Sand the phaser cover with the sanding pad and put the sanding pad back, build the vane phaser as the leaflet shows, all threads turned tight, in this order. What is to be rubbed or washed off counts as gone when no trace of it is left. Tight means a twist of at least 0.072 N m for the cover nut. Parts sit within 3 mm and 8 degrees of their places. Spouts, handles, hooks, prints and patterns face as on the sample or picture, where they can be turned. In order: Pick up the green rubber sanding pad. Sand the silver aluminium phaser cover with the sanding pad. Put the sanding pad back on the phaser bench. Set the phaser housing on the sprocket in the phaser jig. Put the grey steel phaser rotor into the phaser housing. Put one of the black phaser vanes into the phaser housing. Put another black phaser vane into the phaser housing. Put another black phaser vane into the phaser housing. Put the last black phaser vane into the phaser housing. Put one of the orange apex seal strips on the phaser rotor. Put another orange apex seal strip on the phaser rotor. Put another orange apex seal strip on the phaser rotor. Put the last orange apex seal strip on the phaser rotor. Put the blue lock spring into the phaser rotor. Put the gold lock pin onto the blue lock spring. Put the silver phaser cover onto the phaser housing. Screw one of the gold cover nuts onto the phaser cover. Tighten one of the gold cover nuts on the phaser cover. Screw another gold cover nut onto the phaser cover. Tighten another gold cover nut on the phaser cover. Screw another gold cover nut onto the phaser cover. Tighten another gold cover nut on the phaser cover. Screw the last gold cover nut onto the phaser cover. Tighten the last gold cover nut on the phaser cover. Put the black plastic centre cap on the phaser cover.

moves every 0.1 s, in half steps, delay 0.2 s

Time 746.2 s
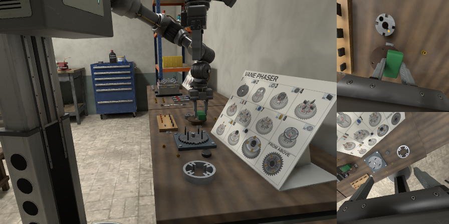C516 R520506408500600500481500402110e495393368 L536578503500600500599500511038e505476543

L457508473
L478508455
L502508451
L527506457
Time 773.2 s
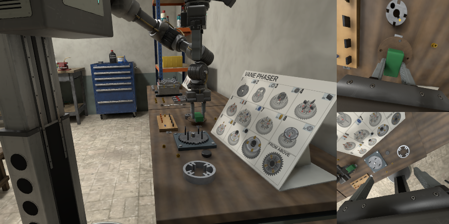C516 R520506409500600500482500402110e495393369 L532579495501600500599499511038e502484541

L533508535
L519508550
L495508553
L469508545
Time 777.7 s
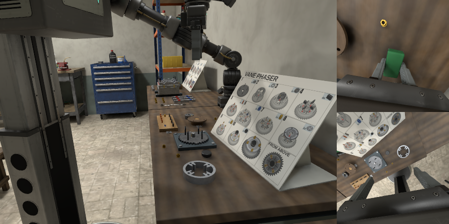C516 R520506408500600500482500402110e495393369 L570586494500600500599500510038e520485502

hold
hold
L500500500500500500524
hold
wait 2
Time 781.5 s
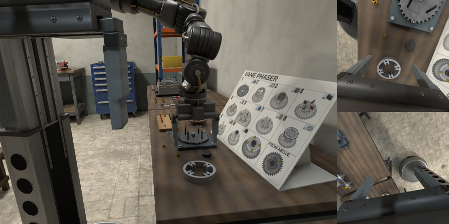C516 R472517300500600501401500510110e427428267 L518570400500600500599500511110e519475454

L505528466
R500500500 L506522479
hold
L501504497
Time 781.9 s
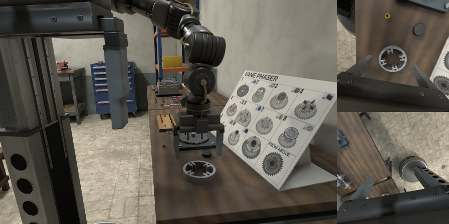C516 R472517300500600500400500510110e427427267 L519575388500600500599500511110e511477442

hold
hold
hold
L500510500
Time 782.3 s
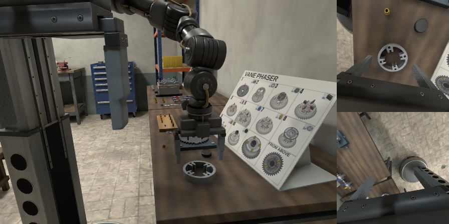C516 R473517300500600500400500510110e427427267 L519576387500600500599500511110e509478440

L500520500
L498532501
L498538501
L498536501
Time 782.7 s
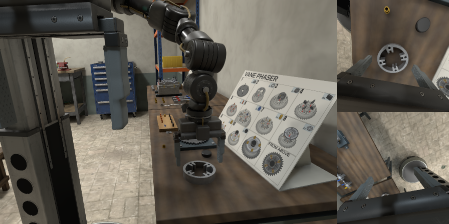C516 R473517300500600500400500510110e427428267 L519579387500600500599500511110e508479439

L500526500
L501516502
hold
L500500500
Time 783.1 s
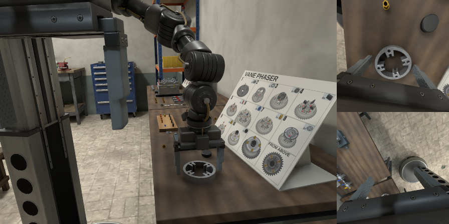C516 R472517300500600500400500510110e427427267 L519586387500600500599500511110e504483437

L500498500500500500460
L500498500500500500460
L500500500500500500460
L500500500500500500460
L500500500500500500490
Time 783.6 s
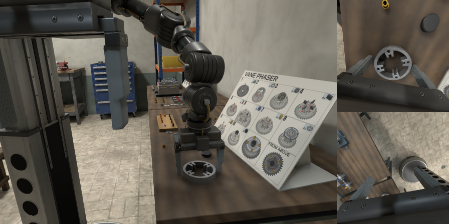C516 R473517300500600500400500510110e427427267 L519586387500600500599500511100e504484436

L500500500500500500490
L500500500500500500490
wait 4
L499492503
L499480503
L501458508
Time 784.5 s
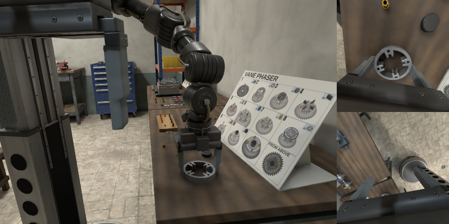C516 R473517300500600500400500510110e427427267 L519586387500600500599500511092e504484436

L502440518501498502500
L502430544501494502500
L504430568500490500500
L504446592500486500500
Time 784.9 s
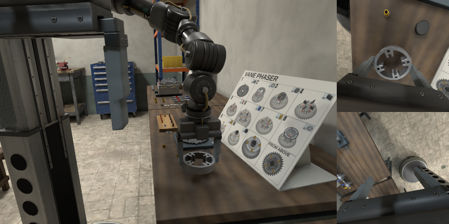C516 R473517300500600500400500510110e427428267 L519577389500600500599500512092e509480441

L504464604499484503500e551474607
L505480613501482502500e543474608
L503490613501484502500e531484608
L500498612501484502500e518498608
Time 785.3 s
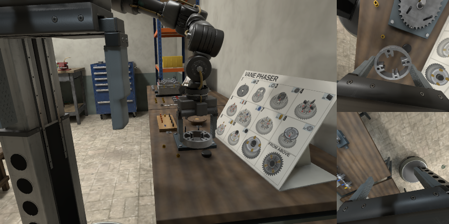C516 R473517300500600500400500510110e427428267 L520567408500600499598500521092e521475461

L504500611500484500500e512498608
L503502609500484500500e506496604
L504500598500484500500
L502504575501488502500
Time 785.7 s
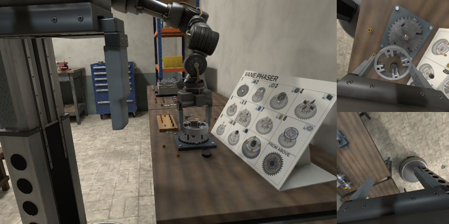C516 R473517300500600500400500510110e427427267 L521567431500600500595500533092e526473483

L502510554501492502500
L500516530500496500500
L500518513
L501514502
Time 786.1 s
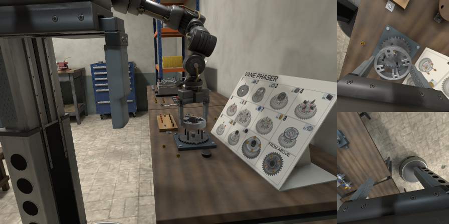C516 R473517300500600500400500510110e427427267 L521568445499600499592501540092e525473499

hold
hold
L498498501
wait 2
L501500504502500499500
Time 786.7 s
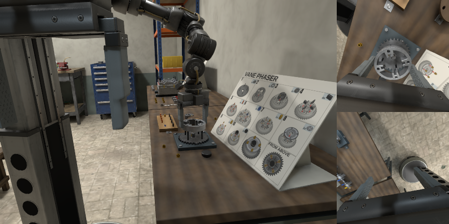C516 R473517300500600500400500510110e427427267 L521570446500600499592500540092e524475501

L501504504
L501508502
L498510501
L498510501
L500510500
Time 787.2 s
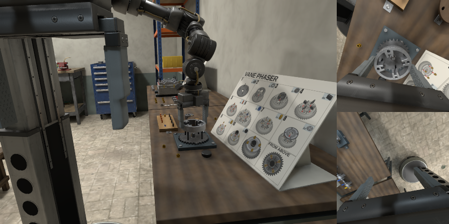C516 R473517300500600500400500510110e427427267 L521571446500600500592500540092e524475500

L500510500
L500510500
L500510500
L500510500
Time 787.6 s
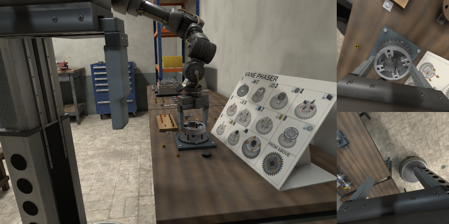C516 R473517300500600500400500510110e427427267 L521574446500600500592500540092e524477500

L498510501
L498510501
L500510500
L500510500
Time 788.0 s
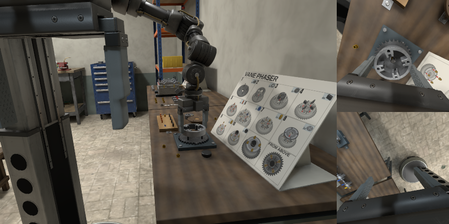C516 R473517300500600500400500510110e427427267 L521576446500600500592500540092e523478500

L500510500
L500510500
L500512500
hold
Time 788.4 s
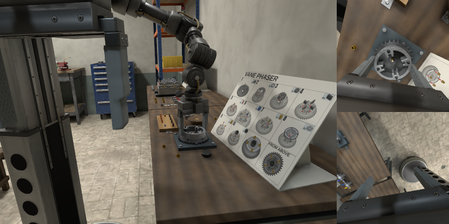C516 R473517300500600500400500510110e427427267 L521578446500600500592500540092e522480499

L498504501
hold
hold
hold
L501500502500500500517
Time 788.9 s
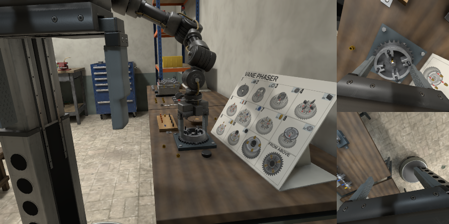C516 R473517300500600500400500510110e427427267 L521580446500600500592500540092e522481499

hold
hold
hold
hold
hold
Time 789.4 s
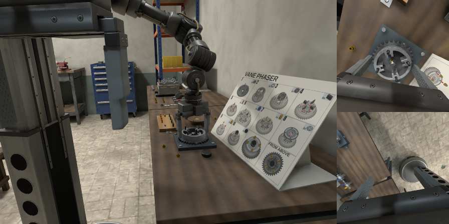C516 R473517300500600500400500510110e427427267 L521580446500600500592500540109e522481500

L500490500
L500478500
L500460500
L499448503501500502460
L501450521501502502460
L501464546500504500460
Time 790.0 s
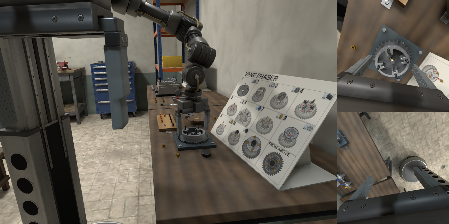C516 R473517300500600500400500510110e427427267 L521576446500600500592500540109e523478500

L503482577500508500473
L503494601500510500500e484476590
L503500615500512500500
L503500615500512500500
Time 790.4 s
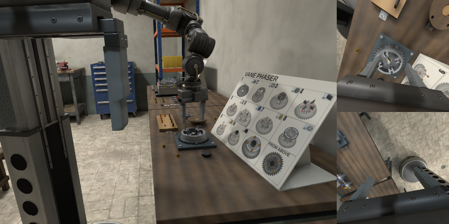C516 R473517300500600500400500510110e427427267 L522568454500600500593500538065e523473509

L502498618500514500500
L502498616501514502500
L504500617501512502500
L504500617500512500500e449472585
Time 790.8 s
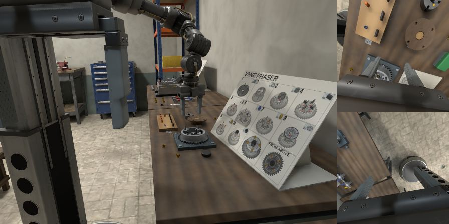C516 R473517300500600500400500510110e427427267 L522568478500600500596500529065e517469530

L503500620500512500500e446468582
L504500617500512500500
L502506605500512500500
L501514589500510500500
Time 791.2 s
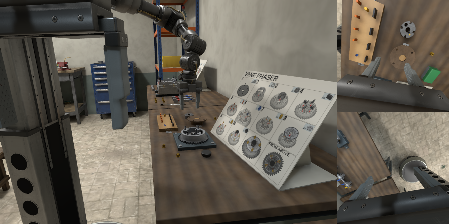C516 R473517300500600500400500510110e427427267 L523568501500600500598500520065e506463548

L502530563500506500500
L503540539502504499500
L502538518
L500528506
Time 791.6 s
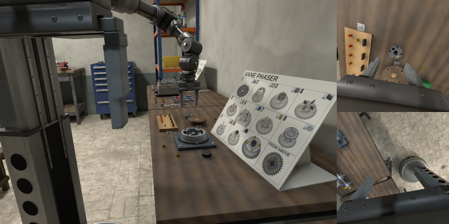C516 R472517300500600500400500510110e427427267 L524571520499600500599501514065e498461558

L500516500
hold
hold
hold
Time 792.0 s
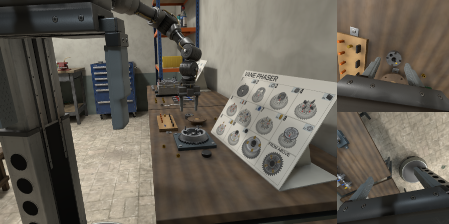C516 R473517300500600500400500510110e427427267 L524577522499600501599501513065e498464557

L501506502
L503514501497502499500
L503522501
L503528501
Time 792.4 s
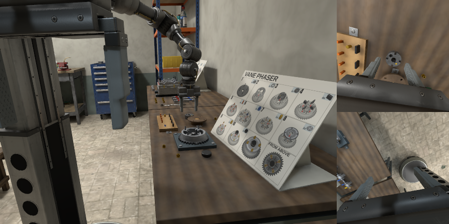C516 R473517300500600500400500510110e427427267 L524578522500600501599500513065e498465557

L502526499
L500520500
L500510500
hold
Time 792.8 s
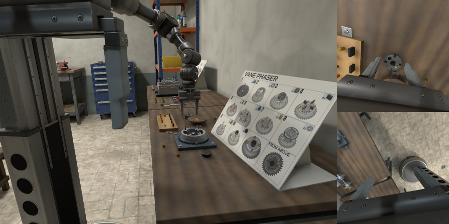C516 R473517300500600500400500510110e427427267 L524583523500600500599500512065e498468555

hold
L500500500500500500460
L500500500500500500460
L500500500500500500460
L500500500500500500460
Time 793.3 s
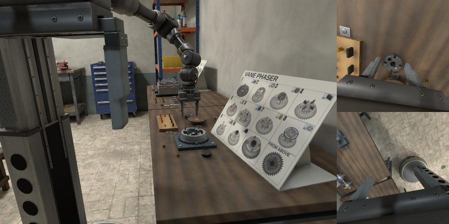C516 R472517300500600500400500510110e427427267 L525584523500600500599500512061e498468555

L500500500500500500490
L500500500500500500490
L500500500500500500490
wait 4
L500490500
L499478498500502500500e502482506
L501456491500510500500e501470510
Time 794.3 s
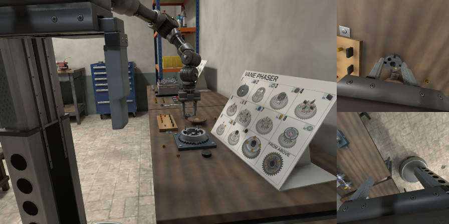C516 R473517300500600500400500510110e427427267 L525584523500600500599500512047e498469555

L500440481500522500500e502462512
L498434465500542500500e510464503
L498440450500560500500e520470491
L498454439500572500500
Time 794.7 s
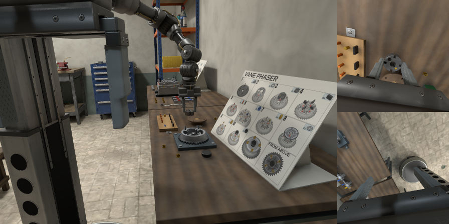C516 R473517300500600500400500510110e427427267 L525577521500600500600500505047e498464556

L498468437500574500500
L498480437500574500500
L498484437500572500500
L497490436500574500500
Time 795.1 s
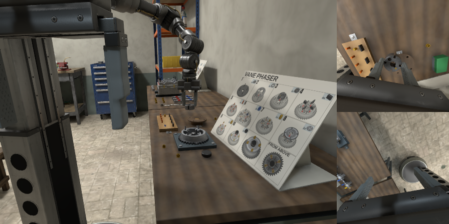C516 R473517300500600500400500510110e427427267 L524567510500600500591500459047e503459553

L497492436500574500500e541494452
L498496437500574500500
L498496437500574500500
L496498438500574500500
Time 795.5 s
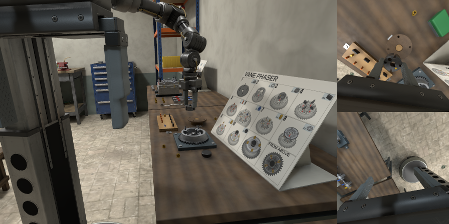C516 R473517300500600500400500510110e427427267 L523565497500600500558500419047e511459545

L498498437500574500500
L498498437500574500500
L498498437500572500500e532496440
L497498436497574499500e529496437
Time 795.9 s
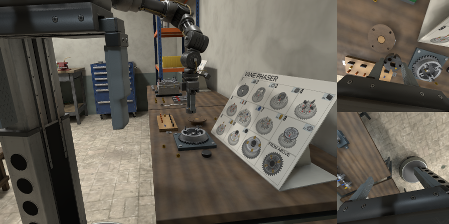C516 R473517300500600500400500510110e427427267 L523565484500600500509500400047e518459534

L497498436498574501500
L498496437500574500500
L496498440500572500500
L498498437499574498500
